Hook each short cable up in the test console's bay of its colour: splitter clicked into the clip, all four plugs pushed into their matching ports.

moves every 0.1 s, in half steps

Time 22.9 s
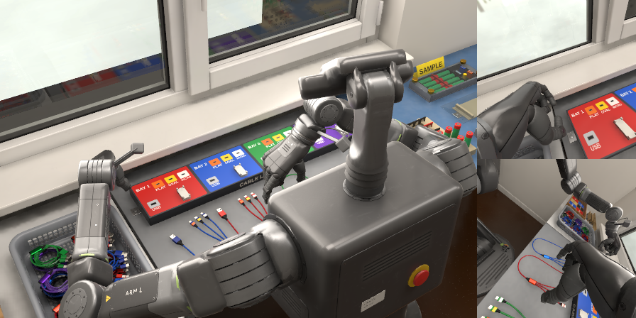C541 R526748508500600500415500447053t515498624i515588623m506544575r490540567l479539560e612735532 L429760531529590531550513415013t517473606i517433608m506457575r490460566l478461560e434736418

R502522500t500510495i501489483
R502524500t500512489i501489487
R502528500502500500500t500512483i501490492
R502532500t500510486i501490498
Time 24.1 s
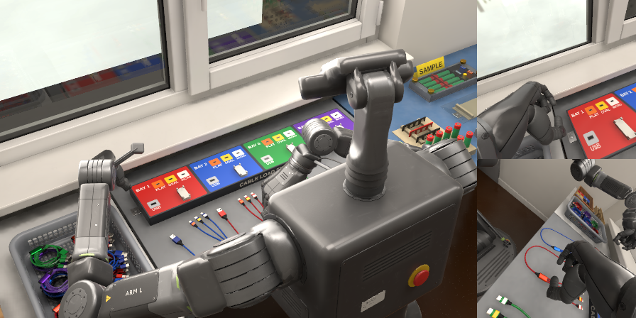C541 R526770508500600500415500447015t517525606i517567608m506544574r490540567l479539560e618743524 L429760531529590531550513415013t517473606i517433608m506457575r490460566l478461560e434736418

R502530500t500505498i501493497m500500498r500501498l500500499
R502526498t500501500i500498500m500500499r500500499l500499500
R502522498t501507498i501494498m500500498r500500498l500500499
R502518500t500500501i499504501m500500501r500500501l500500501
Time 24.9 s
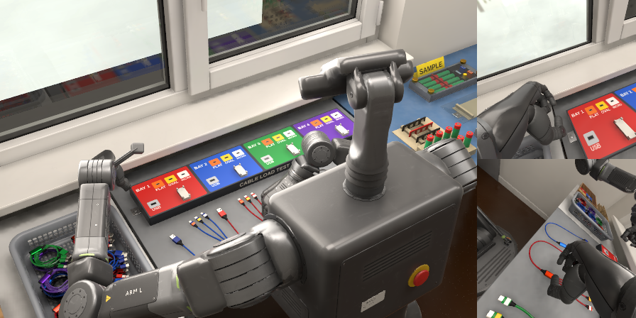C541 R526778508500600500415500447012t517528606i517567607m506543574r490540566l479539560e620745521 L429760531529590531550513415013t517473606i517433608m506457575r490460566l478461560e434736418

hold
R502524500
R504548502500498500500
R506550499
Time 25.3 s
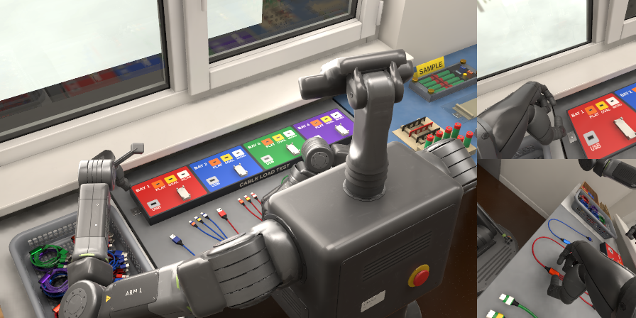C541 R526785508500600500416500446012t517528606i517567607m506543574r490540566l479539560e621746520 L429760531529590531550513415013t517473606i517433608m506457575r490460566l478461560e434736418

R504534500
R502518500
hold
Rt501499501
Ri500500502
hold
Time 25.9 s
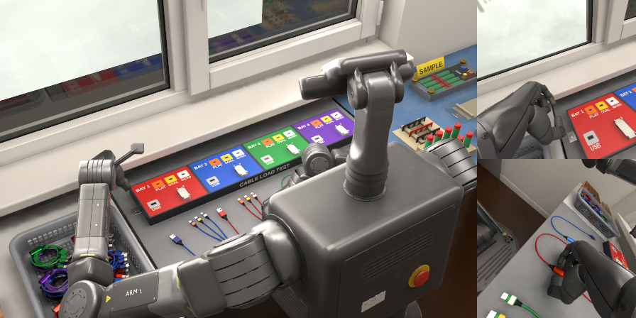C541 R526787508500600500416500446012t517528606i518566607m506543574r490540566l479539560e621747519 L429760531529590531550514415013t517473606i517433608m506457575r490460566l478461560e434736418

Rt500504501i500496502
Ri500496501
Ri500496501
Rt501503500i501496501
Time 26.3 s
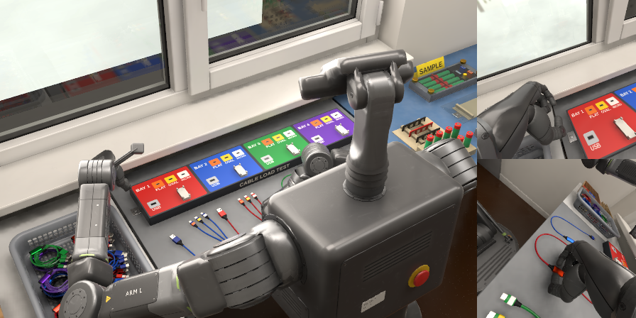C541 R526787508500600500416500446007t517531606i518563607m506543574r490540566l479539560e621747519 L429760531529590531551514415013t517473606i517433608m506457575r490460566l478461560e434736418

Ri501496501
Ri500496501
Rt500502500i500496500
Rt500503500i500496500
R504506500t500500499i500499500
Rt500502499i500498499m500500497r500500497l500500498
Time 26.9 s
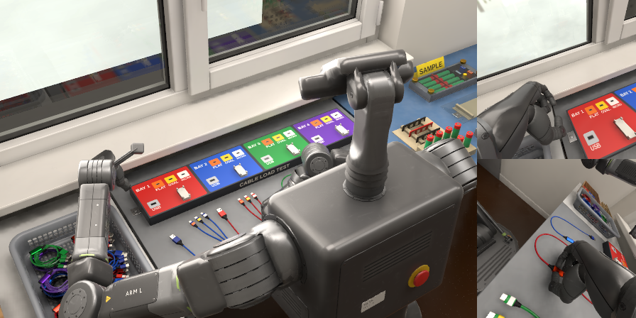C541 R526787508500600500416500446003t518534606i518559607m506543574r490540566l479539560e621747519 L429760531529590531550514415013t517473606i517433608m506457575r490460566l478461560e434736418

Ri500497499l501500497
Rt500503499m500500497
Rm500500497r500500497l501501497
Ri501496499m500500497
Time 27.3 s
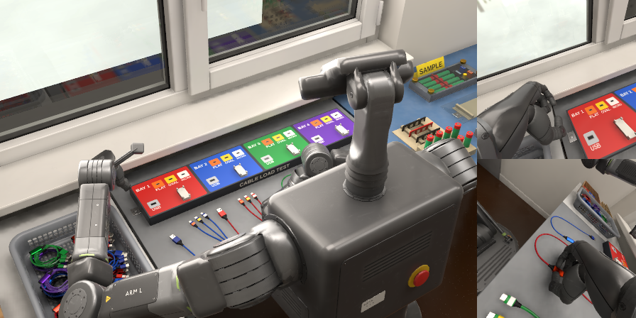C541 R526787508500600500416500446002t517534606i518559607m506543571r491540563l479540557e621747519 L429760531529590531550514415013t517473606i517433608m506457575r490460566l478461560e434736418

Rm500500497r499500497l500500498
R504502500t501504499m500500497r499500497l500500498
R504482500504500500500t501506498i501493498m500500497l500500498e502502498
R506458497506500503500t501507497m500500497r500501497l500501498e502496504
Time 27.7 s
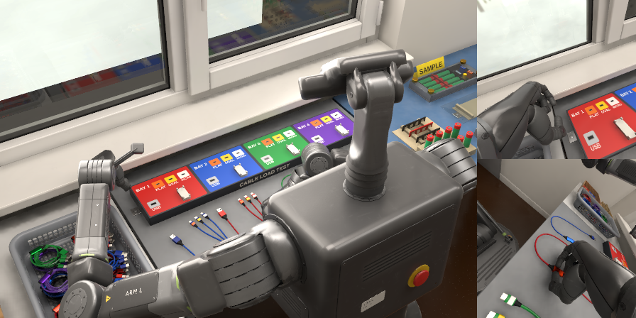C541 R526786508500600501416500446002t518534606i519558607m506544567r490540559l479540554e621747519 L429760531529590531550513415013t517473606i517433608m506457575r490460566l478461560e434736418

R504428496511502507500i501492497m500500497l500501498
R502410496513504507500t500508496m500501498r500501498l500501498
R498398496515504509500m500501498r500501498
R493398493515502509500t501508496r500501499l500501499
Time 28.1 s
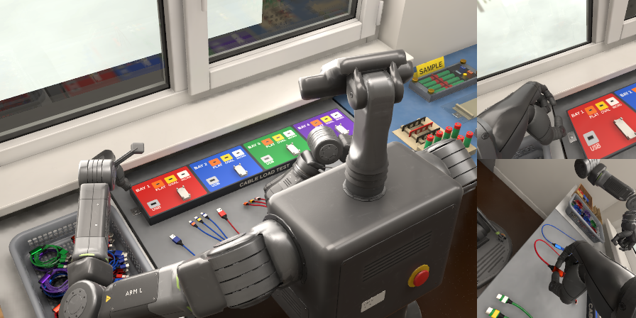C541 R526770508495599509414500448002t517534606i518558608m506544564r490541557l478541552e621744522 L429760531529590531550514415013t517473606i517433608m506457575r490460566l478461560e434736418

R483396486517502510500
R466398477517500510500r500502499
R437418476517500510500
R412440478515500509500
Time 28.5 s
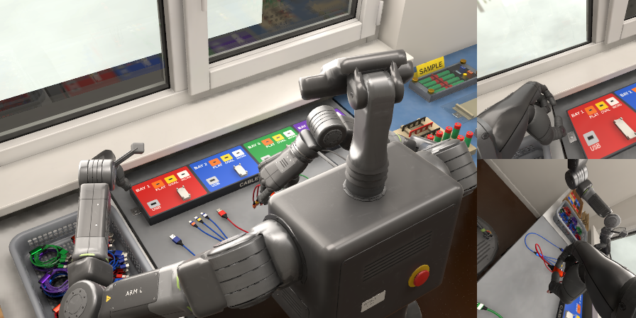C541 R518750505488597522414500449003t518534606i518558608m506545563r490543556l478542551e607740529 L429760531529591531551514415013t517473606i517433608m506457575r490460566l478461560e434736418

R394458482515500509500
R390470488517500510500
R396480500524500516500
R401486513534500523500
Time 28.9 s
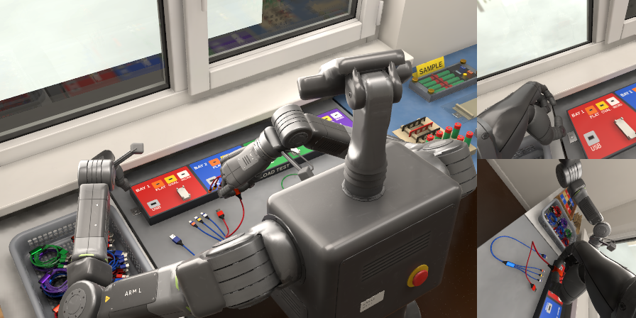C541 R495743504481592534414501449003t518534606i518558608m506545563r490543556l478542551e583738531 L429760531529590531551513415013t517473606i517433608m506457575r490460566l478461560e434736418

R416494528543500526500
R433498538547498530500
R444500549543498528500
R451500557536500523500
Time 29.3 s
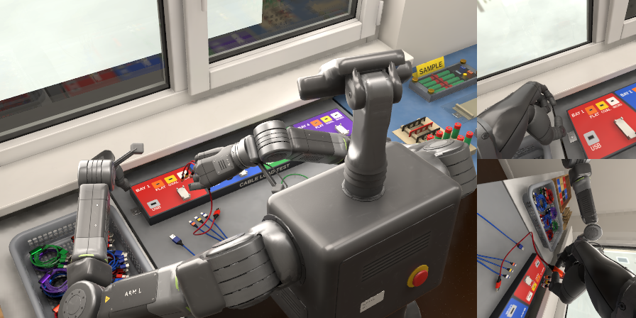C541 R479741512465573559414501449003t518534606i518558608m506545563r490543556l478542551e577737530 L429760531529590531551513415013t517473606i517433608m506457575r490460566l478461560e434736418

R459498558521500514500
R465494556511500507500
R469492555
R473490551498500500500
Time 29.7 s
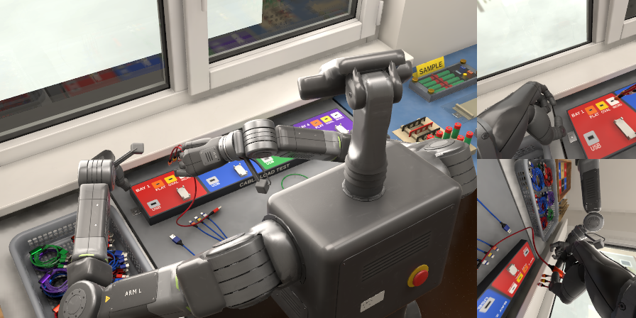C541 R470740524462564566414501449003t518534606i518558608m506545563r490543556l478542551e576735531 L429760531529590531551513415013t517473606i517433608m506457575r490460566l478461560e434736418

R478492542485500491500
R483492534470500483500
R486494525460500476500
R488496523453500472500
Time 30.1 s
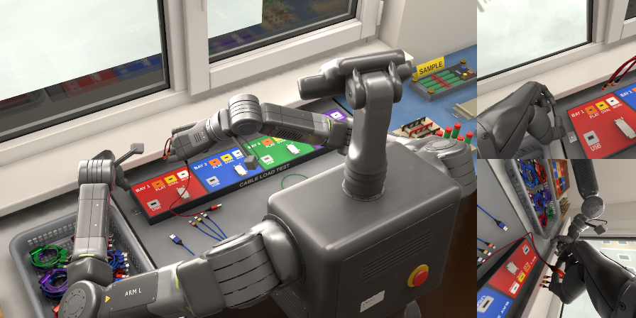C541 R466740531470579553414501449003t518534606i518558608m506545563r490543556l478542551e571728533 L429760531529590531551514415013t517473606i517433608m506457575r490460566l478461560e434736418

R488494523451500470500
R488494523451500472500
R488496523451500472500t501508497i502492495
R488498523451500472500
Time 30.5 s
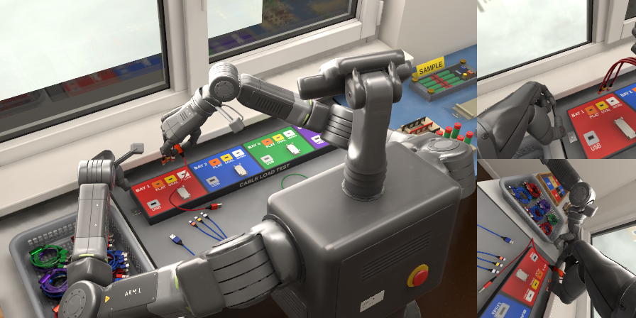C541 R464740535488597521414501449002t518534606i519558608m506545563r490543556l478542551e560720533 L429760531529590531551514415013t517473606i517433608m506457575r490460566l478461560e434736418

R488498523453500472500
R490500521457500474500
R492502517464500477500e435430472
R495502514472502483500e439428472
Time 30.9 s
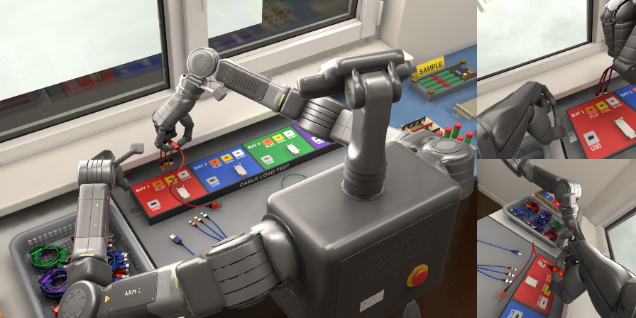C541 R462741538506599490415500448002t518534607i520558608m506545563r490543556l478542551e547708528 L429760531529590531551513415013t517473606i517433608m506457575r490460566l478461560e434736418

R499498512483502490500e457444474
Re478476484
hold
hold
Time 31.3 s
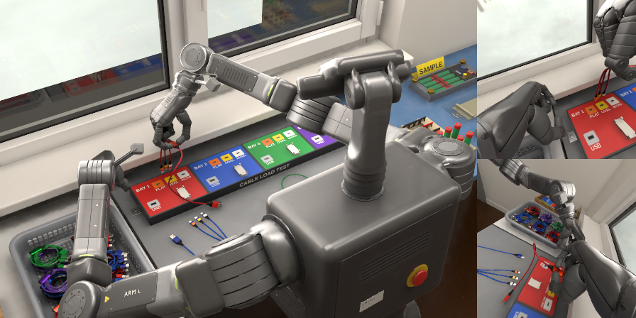C541 R461741539511598482414500449002t518534607i520558608m506545563r490543556l478542551e541701525 L429760531529590531551513415013t517473606i517433608m506457575r490460566l478461560e434736418

hold
hold
hold
hold
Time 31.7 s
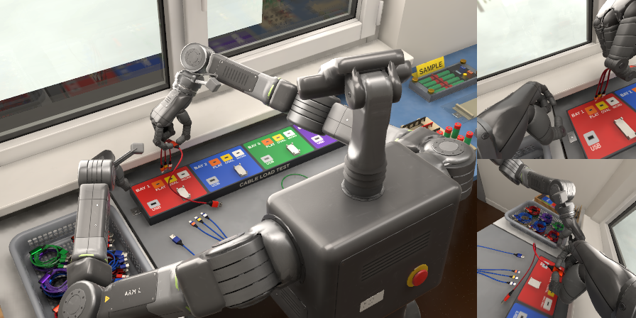C541 R461741539511598483414500449002t518534607i520558608m506545563r490543556l478542551e541701525 L429760531529590531550514415013t517473606i517433608m506457575r490460566l478461560e434736418

hold
hold
hold
hold
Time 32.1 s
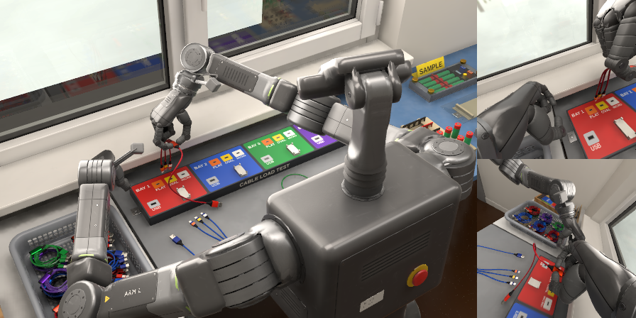C541 R461741539511598483414500449002t518534607i520558608m506545563r490543556l478542551e541701525 L429760531529590531551513415013t517473606i517433608m506457575r490460566l478461560e434736418

hold
hold
hold
hold
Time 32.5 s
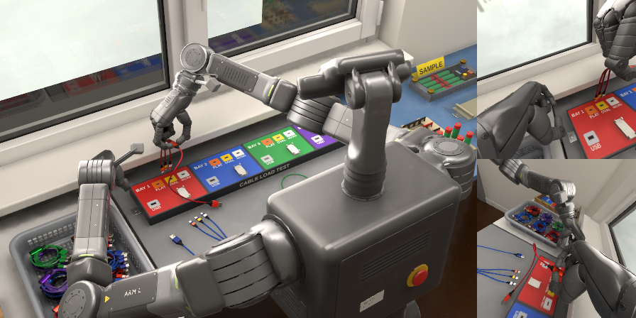C541 R461741539511598483414500449002t518534607i520558608m506545563r490543556l478542551e541701525 L429760531529590531551513415013t517473606i517433608m506457575r490460566l478461560e434736418

hold
hold
hold
R508510499496502500500
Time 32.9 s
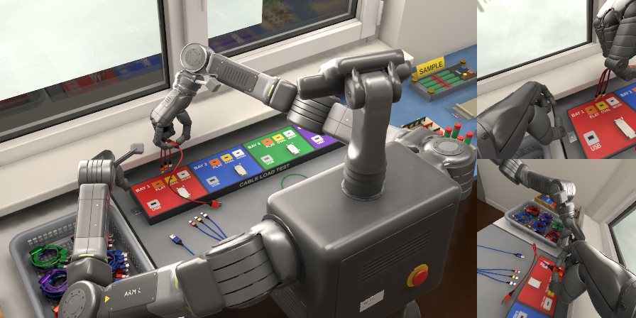C541 R461741539511598483414500449002t518534607i520558608m506545563r490543556l478542551e541701525 L429760531529590531551513415013t517473606i517433608m506457575r490460566l478461560e434736418

R512524501494502501500e502506504
R514532503492502499500e502504502
R512528503494502499500e498500498
R508524501496502500500e496506498
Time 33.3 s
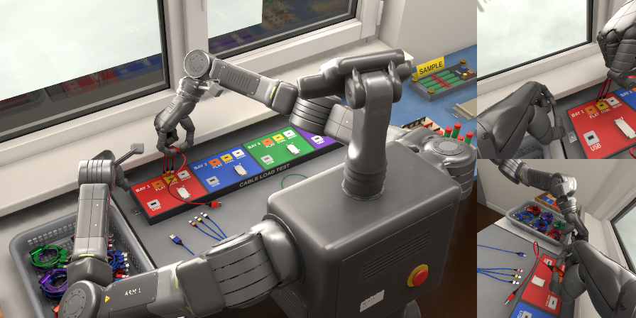C541 R463747540511597478413499450002t518534607i520558608m506545563r490543556l478542551e542703525 L429760531529590531550513415013t517473606i517433608m506457575r490460566l478461560e434736418

R504518500e496502496
R504516498e496502496
R504514498e494502497
Re496500498
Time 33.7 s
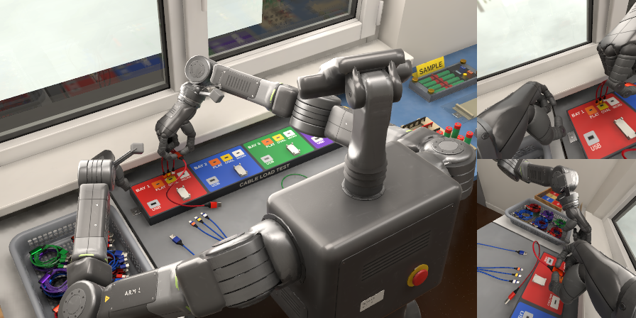C541 R463751540511597477413498450002t518534607i520558608m506545563r490543556l478542551e542704525 L429760531529590531551514415013t517473606i517433608m506457575r490460566l478461560e434736418

R504502498
hold
hold
hold
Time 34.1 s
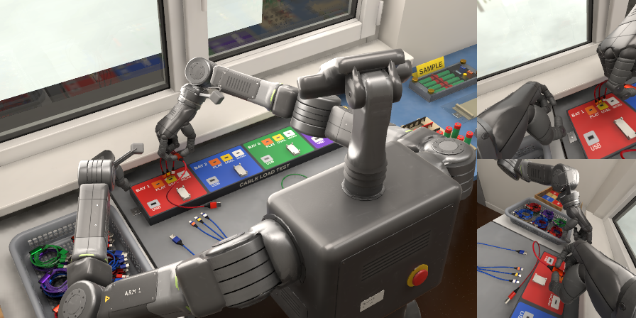C541 R463751540511597477413498450002t518534607i520558608m506545563r490543556l478542551e543704525 L429760531529590531551513415013t517473606i517433608m506457575r490460566l478461560e434736418

hold
hold
hold
R506496497
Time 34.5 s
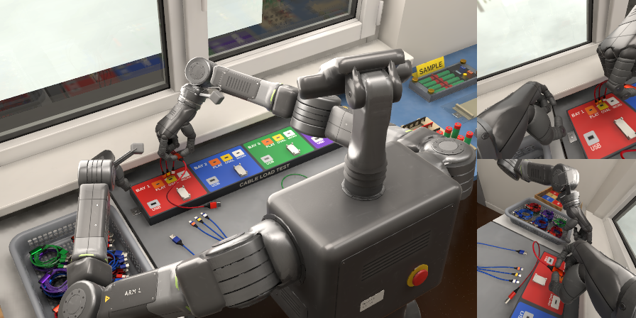C541 R463751540511597477413498450002t518534607i520558608m506545563r490543556l478542551e543704525 L429760531529590531550513415013t517473606i517433608m506457575r490460566l478461560e434736418

hold
hold
hold
R506508495504500502500t502507497
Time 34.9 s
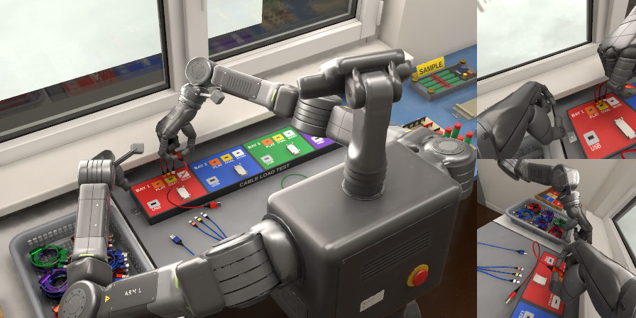C541 R463751540511597477413498450002t518534607i520558608m506545563r490543556l478542551e543704526 L429760531529590531550514415013t517473606i517433608m506457575r490460566l478461560e434736418

R509520489509500505500
R513530485511500509500e551534533
R512532483515500511500
R511538485517500510500
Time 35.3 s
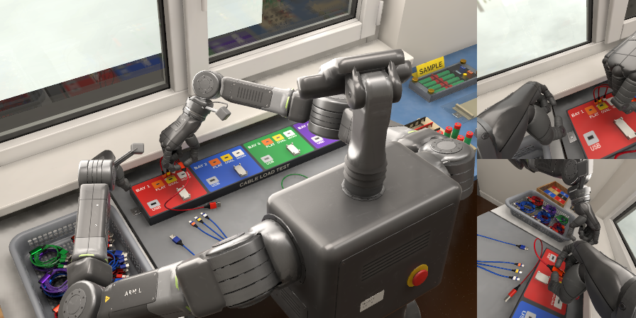C541 R465758537505599487413498450002t519534607i520558608m506545563r490543556l478542551e553710532 L429760531529590531550513415013t517473606i517433608m506457575r490460566l478461560e434736418

R507540487519500512500
R505544489517500512500
R505544491515500511500
R504544496511500507500
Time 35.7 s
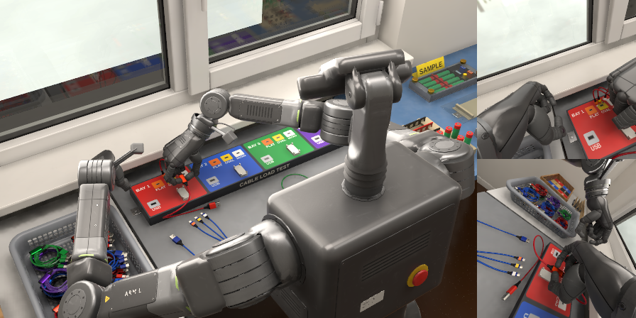C541 R465767536498600499414497450002t519534607i520558608m506545563r490543556l478542551e560717534 L429760531529590531551514415013t517473606i517433608m506457575r490460566l478461560e434736418

R502540500509500505500
R500534502
R500526504500500500500
R500512502
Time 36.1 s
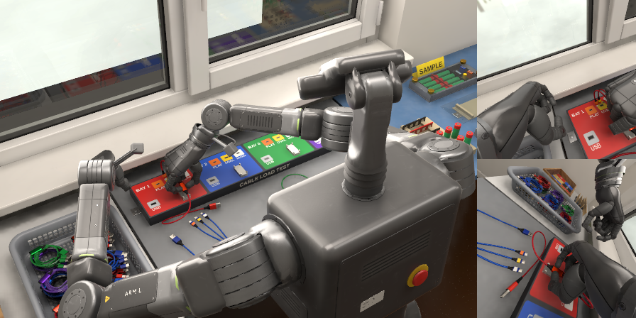C541 R465774537497600501414498450002t519534607i520558608m506545563r490543556l478542551e560721532 L429760531529590531551513415013t517473606i517433608m506457575r490460566l478461560e434736418

hold
R504498500
hold
hold
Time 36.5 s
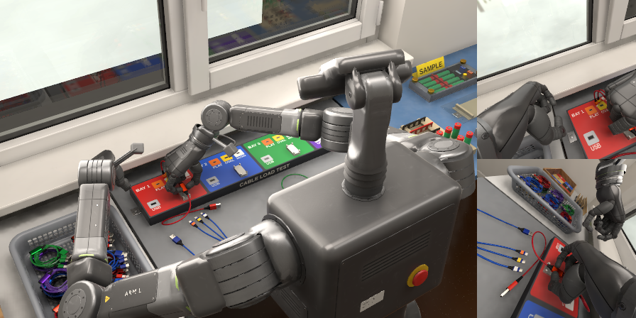C541 R465775537497600501414497450002t519534607i520558608m506545563r490543556l478542551e560721532 L429760531529590531551514415013t517473606i517433608m506457575r490460566l478461560e434736418

R502498500
hold
hold
hold
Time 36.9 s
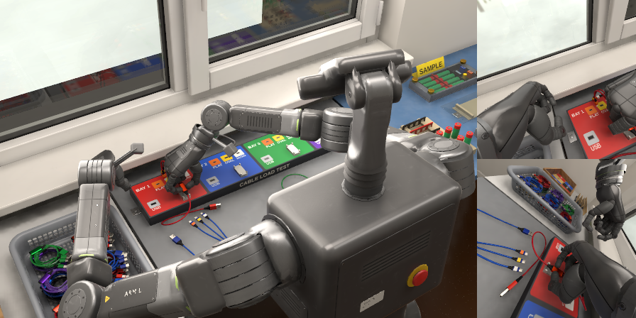C541 R465775537497600501414498450002t519534607i520558608m506545563r490543556l478542551e560721532 L429760531529590531550513415013t517473606i517433608m506457575r490460566l478461560e434736418

hold
hold
hold
hold
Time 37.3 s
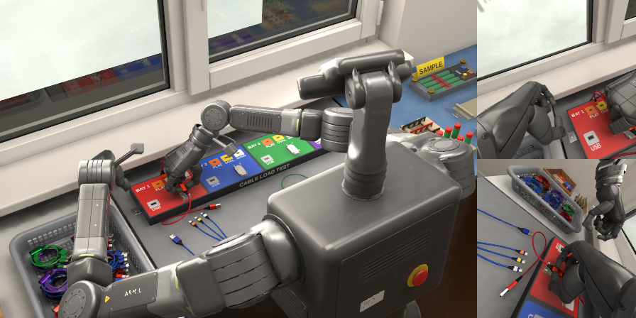C541 R465775537497600501414498450002t519534607i520558608m506545563r490543556l478542551e560721532 L429760531529590531550513415013t517473606i517433608m506457575r490460566l478461560e434736418

hold
hold
hold
hold
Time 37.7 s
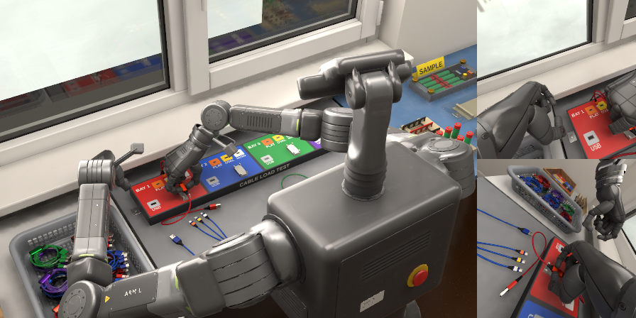C541 R465775537497600501414498450002t519534607i520558608m506545563r490543556l478542551e560721532 L429760531529590531550513415013t517473606i517433608m506457575r490460566l478461560e434736418

R500502500497496494500
R498506502497494490500
R498508500
R502508500500498498500
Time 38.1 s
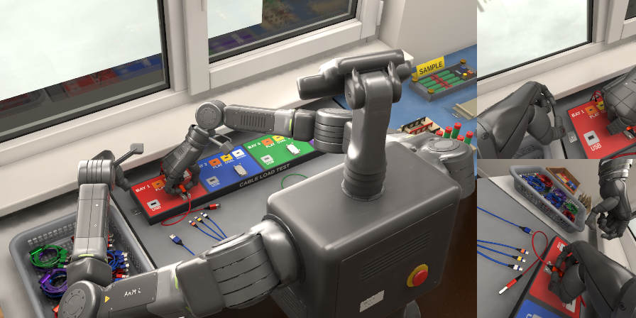C541 R464776537501600499415501447002t519534607i520558608m506545563r490543556l478542551e556720530 L428760531529590531551513415013t517473606i517433608m506457575r490460566l478461560e434736418

hold
hold
hold
R506504499497500506500t501511495i501490494r500499501
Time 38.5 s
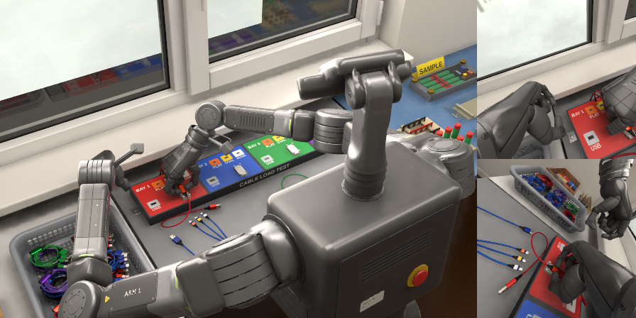C541 R464777537501600499415500447002t519534607i520558608m506545563r490543556l478542551e556720530 L429760531529590531551513415013t517473606i517433608m506457575r490460566l478461560e434736418

R506504499493500511500t502520489i503482488m500500501l501499501
R506504499495500509500t503528480i505475479
R506504501t504527480
R508510501502500502500i507474478m500500499l500500499
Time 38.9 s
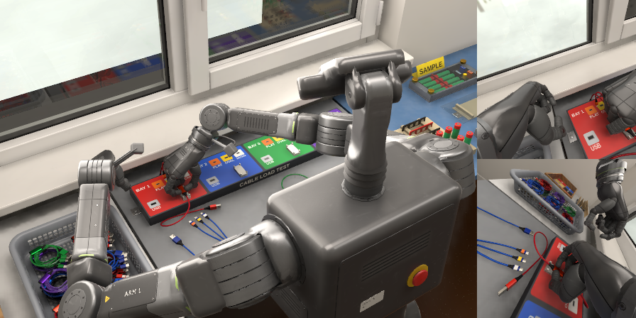C541 R464777537496600496415494447000t519537605i519558608m506545564r490542557l479541552e558722530 L429760531529590531551514415013t517473606i517433608m506457575r490460566l478461560e434736418

R508516501504500502500t504525482r499501499
R510522501t504525483
R510528503
R510530501t504524485i507473480m500501500
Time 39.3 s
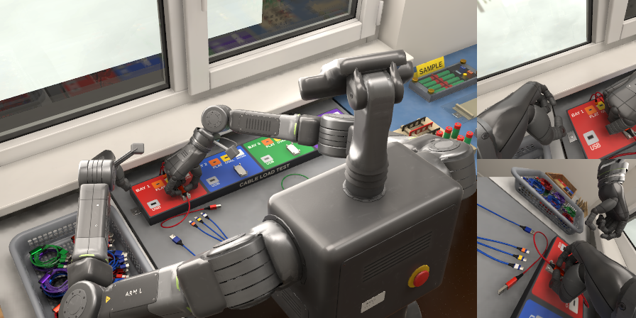C541 R464778537493600498416493447000t519538603i518560606m506545563r490543556l478541551e558723530 L429759531529590531550514415013t517473606i517433608m506457575r490460566l478461560e434736418

R510528501t503524484i506473482
hold
hold
R512534501
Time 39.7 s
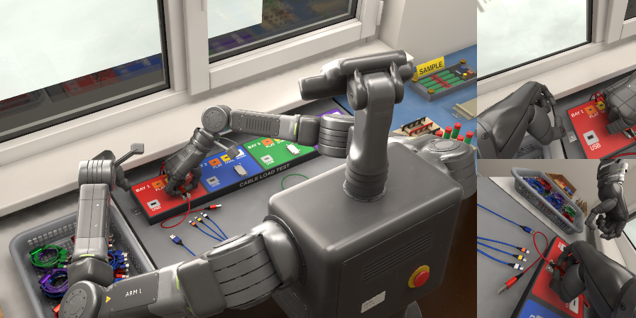C541 R464778537493600497416493447000t519538603i519560606m506545563r490543556l478541551e558724530 L429760531529590531550514415013t517473606i517433608m506457575r490460566l478461560e434736419

R514540501
R514542503
hold
hold
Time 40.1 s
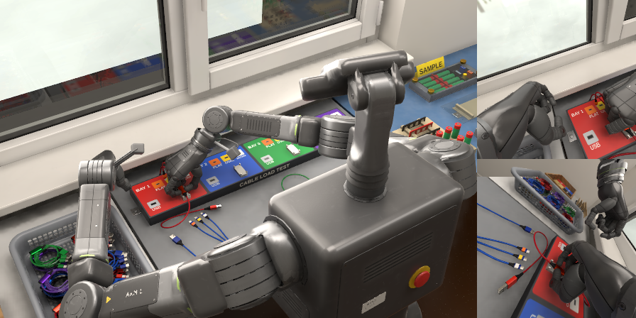C541 R464778537492600497416492447000t519539602i519561605m506545563r490543556l478541551e558724529 L429759531529590532550514415013t517473606i517433608m506457575r490460566l478461560e434736418

hold
hold
hold
hold
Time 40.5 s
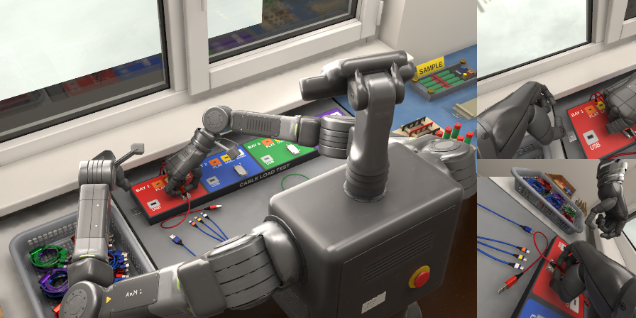C541 R464779537493600497416492447000t519539602i519561605m506545563r490543556l478541551e559724529 L429759531529590532550514415013t517473606i517433608m506457575r490460566l478461560e434736418

hold
hold
hold
hold
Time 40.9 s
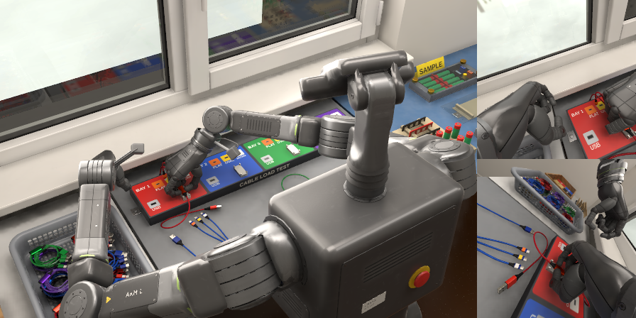C541 R464779537493600497416492447000t519539602i519561605m506545563r490543556l478541551e559724529 L429759531529590532550514415013t517473606i517433608m506457575r490460566l478461560e434736418

hold
hold
R508524501t502515492i504480491e500500500
R506510501t500504499i501494499e498492502
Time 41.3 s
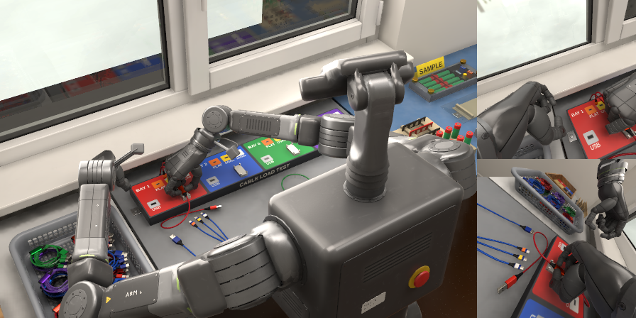C541 R464778537493600497416493447000t519539602i518560605m506545563r490543556l478541551e558723530 L429760531529590531551514415013t517473606i517433608m506457575r490460566l478461560e434736418

R502500502t500499500i501500500
R500492502t500499500i500501500
Rt500499501i499502500
R502492500t500498500i499503500
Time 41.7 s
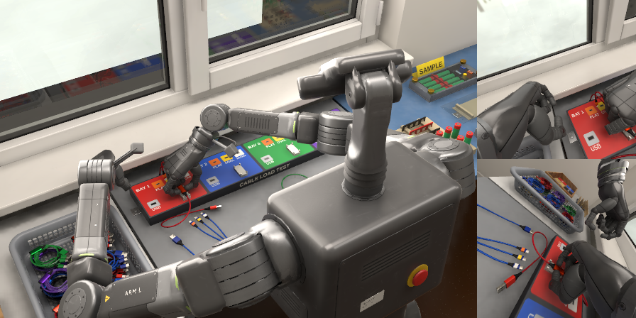C541 R464778537495600498415495447003t519536604i518562606m506545563r490543556l478541551e558722530 L429760531529590531550514415013t517473606i517433608m506457575r490460566l478461560e434736418

R502492500t500498500
R502490500498500502500t500498500
R500484500495502509500t500499499i500499500
R500478500489504515500t499496501i500500501m500499505r500500503l501498502
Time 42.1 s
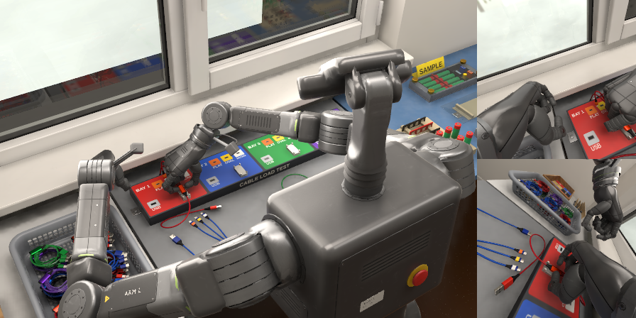C541 R464775537491600496415490448006t519534603i518564605m506545563r490543556l478541551e559722531 L429760531529590531551514415013t517473606i517433608m506457575r490460566l478461560e434736418

R500476500490504517500t499496502i500501502m500499506r500498506l501498505
R500480498489502515500t499495503m500500506r500499504l500499504
R502488498i499502501m500500506r500498506l500499503
R502494498498500504500m500499505l500500502
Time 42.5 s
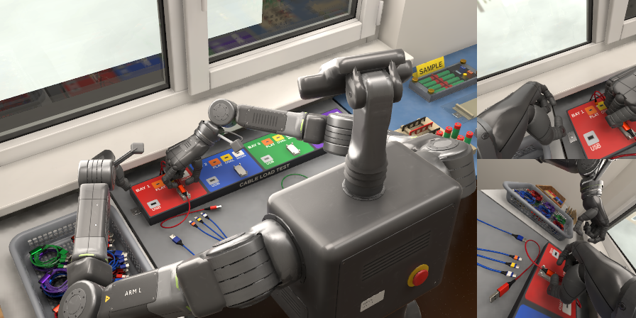C541 R463772537483598490416480450012t518529606i518565607m506544571r490541563l478539556e562724531 L429760531529590531550514415013t517473606i517433608m506457575r490460566l478461560e434736418

Rm500499504
Rr500500502l501500502
hold
Rr500500501l501500502
hold
R502500500l500500502
Rl500500501
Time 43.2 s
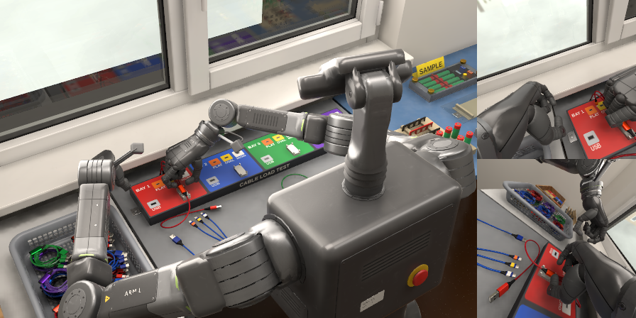C541 R463772537482598490416480450012t518528606i517566607m506544574r490541566l479539559e563725531 L429760531529590531551514415013t517473606i517433608m506457575r490460566l478461560e434736418

hold
hold
R502500500t500505500i501495500
hold
R502500500
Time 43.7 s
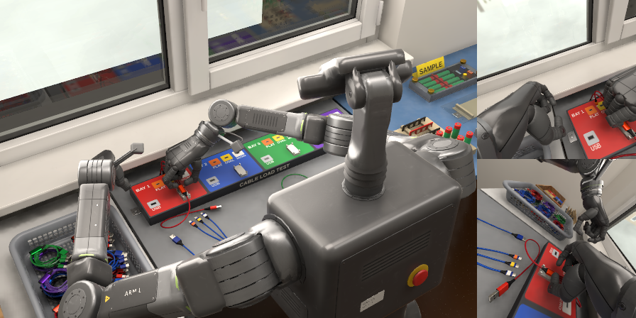C541 R463773537482598490416480450006t518532606i518562608m506544574r490541566l479539560e563725531 L429760531529590531550514415013t517473606i517433608m506457575r490460566l478461560e434736418

Ri500495500
Ri500495500
Rt500501500i500495500
Rt500503500i501495500
